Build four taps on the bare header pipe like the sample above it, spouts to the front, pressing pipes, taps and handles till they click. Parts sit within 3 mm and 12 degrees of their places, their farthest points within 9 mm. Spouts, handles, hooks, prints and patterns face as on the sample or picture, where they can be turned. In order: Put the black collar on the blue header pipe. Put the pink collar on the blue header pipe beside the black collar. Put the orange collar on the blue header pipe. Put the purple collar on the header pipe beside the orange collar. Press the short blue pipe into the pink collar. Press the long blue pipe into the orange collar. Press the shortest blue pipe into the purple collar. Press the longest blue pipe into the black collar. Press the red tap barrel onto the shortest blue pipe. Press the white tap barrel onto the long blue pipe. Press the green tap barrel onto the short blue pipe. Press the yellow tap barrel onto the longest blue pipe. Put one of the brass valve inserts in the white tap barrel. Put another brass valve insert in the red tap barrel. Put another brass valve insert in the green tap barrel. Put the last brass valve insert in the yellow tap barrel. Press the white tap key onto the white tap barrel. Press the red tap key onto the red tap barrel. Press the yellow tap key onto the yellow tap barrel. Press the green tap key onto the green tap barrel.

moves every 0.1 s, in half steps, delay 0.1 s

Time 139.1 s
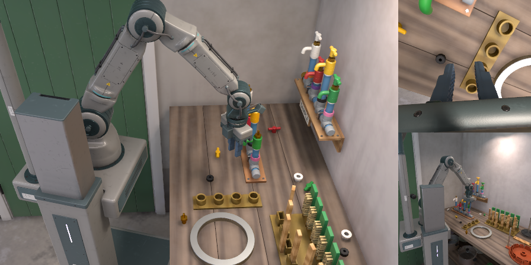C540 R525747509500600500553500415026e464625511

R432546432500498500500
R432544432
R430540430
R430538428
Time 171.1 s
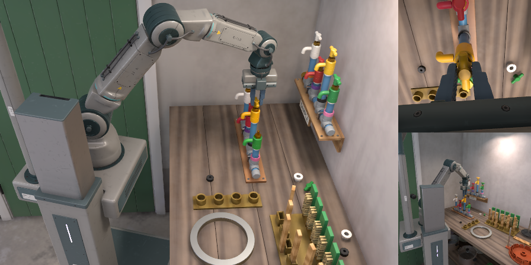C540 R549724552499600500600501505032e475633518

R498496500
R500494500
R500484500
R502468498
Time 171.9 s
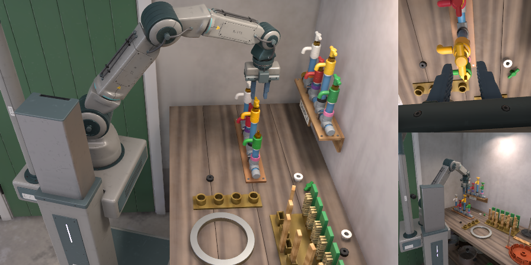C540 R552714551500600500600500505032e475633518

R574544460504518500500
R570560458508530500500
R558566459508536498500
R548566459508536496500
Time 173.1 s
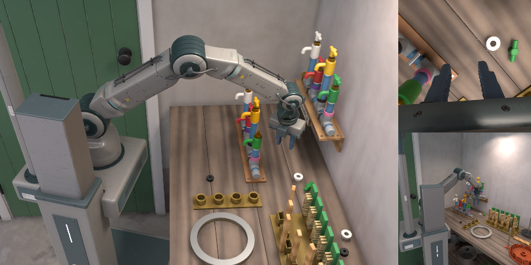C540 R575751526510599514581500442036e493651506

R555562455506536492500
R569558456504534492500
R575556456504526494500
R572556458502516496500
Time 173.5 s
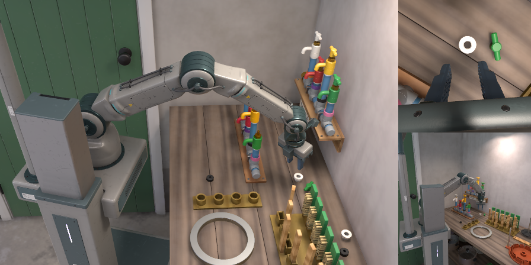C540 R588767515519597515561500421036e502668502

R554546469
R533530484
R514514493
hold
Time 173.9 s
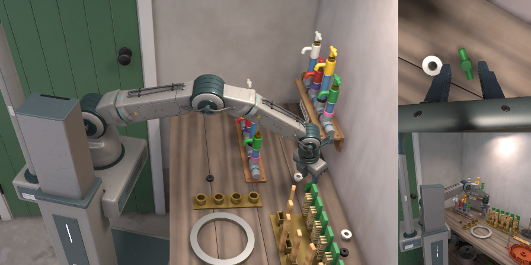C540 R597775510521597515557500418036e506679501

hold
hold
hold
R498512502
R496524502
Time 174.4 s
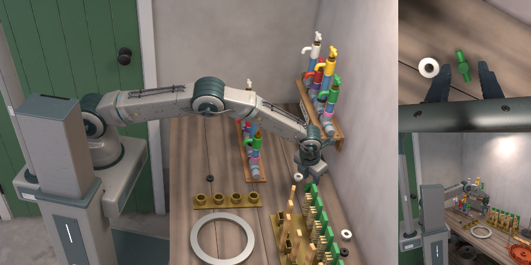C540 R598776510521597515557500418036e506680501

R498532502
R500532502
R500526502
R498518500
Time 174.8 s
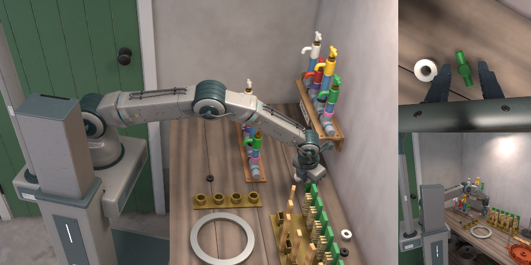C540 R598782510521597515557500418036e508684501

hold
R500502500
hold
R500500500500498500464
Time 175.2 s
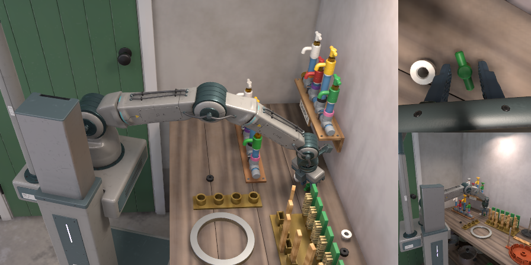C540 R598784510521597515557500418036e508685501

hold
hold
hold
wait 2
R498486500
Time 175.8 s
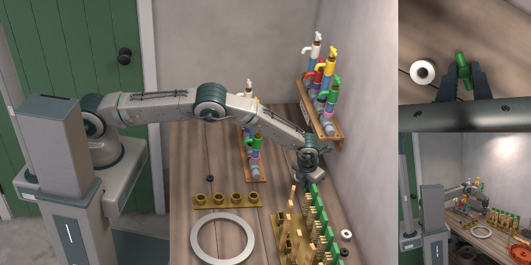C540 R598784510521597515558500419017e508685501

R496470502500496500500
R483446509500488500500
R467432518500478500500
R448426527500470500500
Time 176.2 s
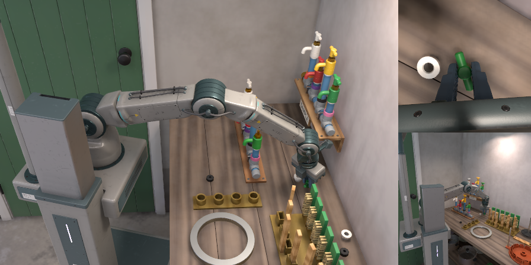C540 R595776511520597516563500422017e505675500

R438430533500466502500
R438432533500466502500
R440432529500466502500
R445430525502464500500
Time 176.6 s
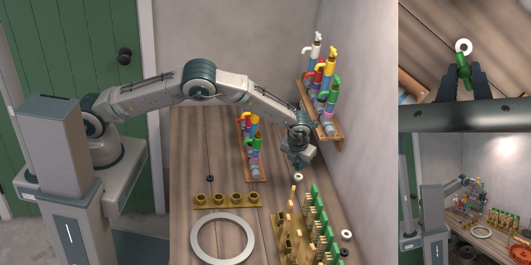C540 R584763517516597520578500437017e499662499

R447428521502464500500
R445430523500466502500
R438432527500466502500
R432434532500466500500
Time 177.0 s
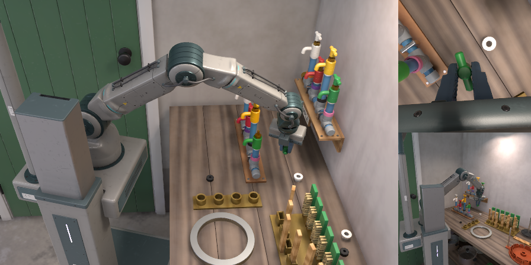C540 R572748522511597524591500459017e489649497

R430434532500468500500
R432440534500478502500
R438450533500486502500e452458503
R453472523
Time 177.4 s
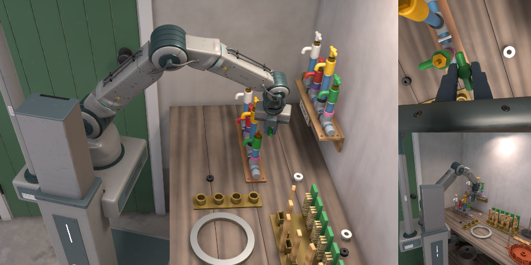C540 R556732530505597525598500481017e475635498

R469490514
R488500507
hold
hold
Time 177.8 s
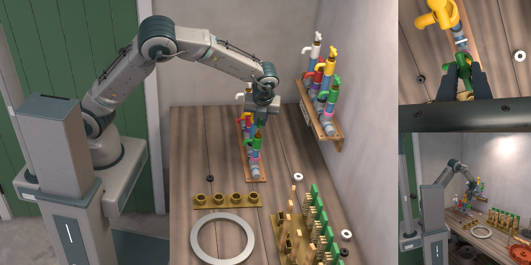C540 R551730533504597525599500483017e473633498

R500500500
R500502500
R500512500
R498522498
R498526498
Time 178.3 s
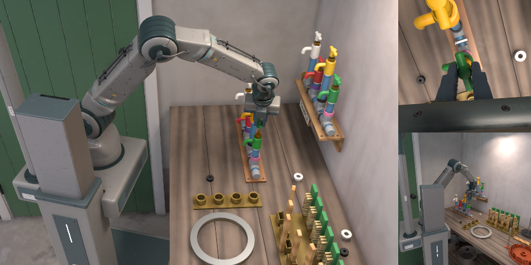C540 R551731533504597526599500483017e473633498

R500524500
R500522502
R500522500
R500522500
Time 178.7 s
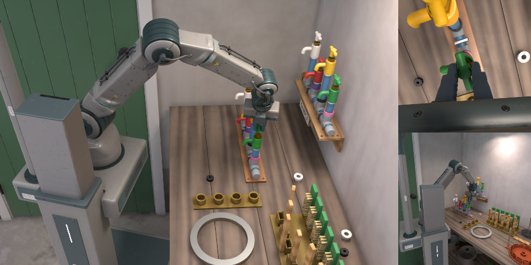C540 R550736533504597526599500483017e475635498

R500522502
R500524502
hold
hold
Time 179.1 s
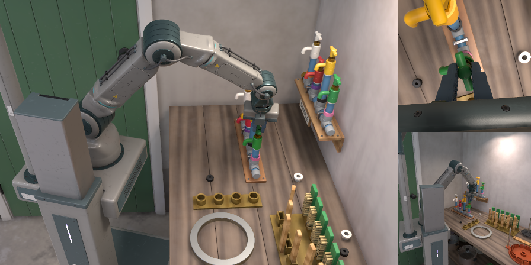C540 R550737533505597526599500483017e476635498

R500512500
R500502500500498500514
R500500500
R500500500500500500500
hold
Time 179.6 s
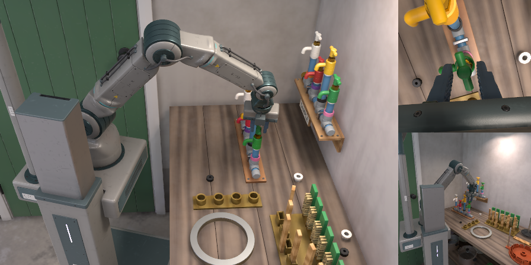C540 R551738533504596526599500484031e475635498

R500496500
R500484500
R496468500
R482446499
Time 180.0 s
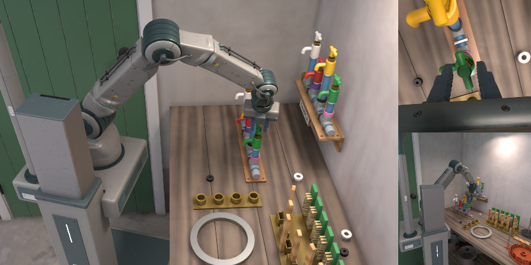C540 R550735533504597526599500483031e475635498

R464432498
R436434495
R414444493500500500528
R402452493
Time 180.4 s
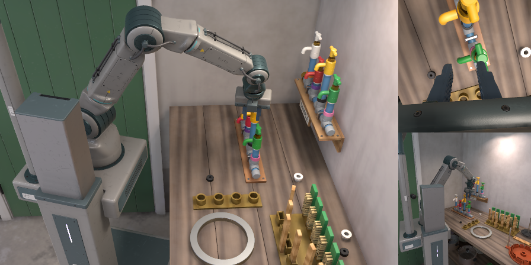C540 R538721532505596526599500483040e459624500

R398458494
R400460497
R408464495
R430476496
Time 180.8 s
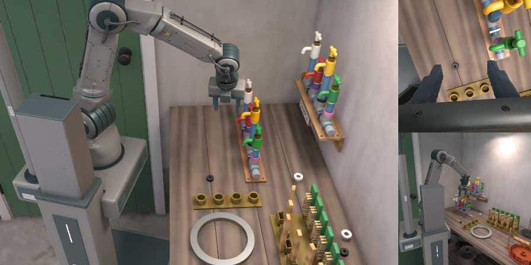C540 R517712531505596526599499483059e436615508

R456490500
R480498501
R492500500
hold
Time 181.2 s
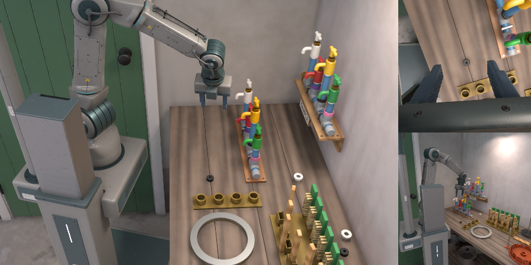C540 R511711531505596526599499483059e430614511

hold
hold
hold
hold
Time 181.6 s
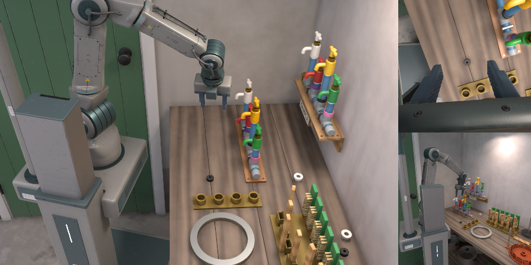C540 R511711531505596526599500483059e430614511

hold
hold
hold
hold
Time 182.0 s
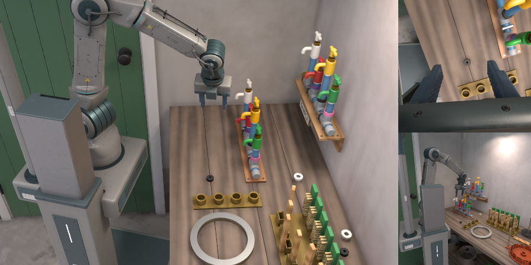C540 R511711531505596526599500483059e430614511

done
